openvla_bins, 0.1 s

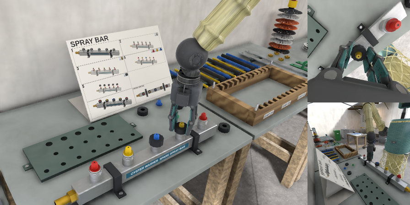R 87 68 873, -7 86 51, 93 24 -28, 39. Base. Camera 613, 6 -85 -52

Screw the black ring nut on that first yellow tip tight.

128 128 128 128 133 131 63 128 128 128
